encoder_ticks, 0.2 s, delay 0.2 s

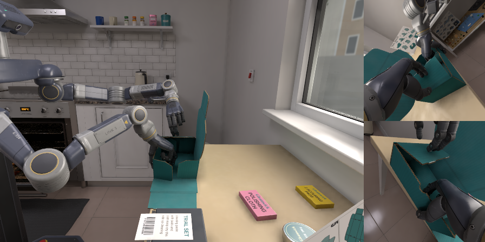R joints 17 64 -61 74 44 -76 20, 605 -37 839, -6 -3 -100, 91 41 -7, 43, tips 15 16 124, 23 71 125, 6 79 125, -10 41 65, -22 39 58. L joints 23 84 -68 40 115 -76 -84, 660 96 930, 23 -22 -95, 4 98 -21, 35, tips 15 -22 124, 23 -71 125, 6 -74 126, -9 -40 65, -21 -39 59. Torso joints 476. Base. Camera 662 -822 1231, 3 96 -26, 100 -3 1
2238,2775,1354,2888,2546,1183,2279,43,15,16,124,23,71,125,6,79,125,-10,41,65,-22,39,58,2307,3000,1270,2501,3358,1186,1094,35,15,-22,124,23,-71,125,6,-74,126,-9,-40,65,-21,-39,59,476,0,0,2048

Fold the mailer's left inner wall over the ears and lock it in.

2235,2774,1353,2879,2551,1180,2275,44,15,17,124,23,71,126,6,79,126,-10,41,64,-21,39,58,2269,2991,1260,2433,3341,1160,1070,39,15,-21,124,24,-76,125,6,-73,125,-9,-40,66,-21,-39,60,475,0,0,2048
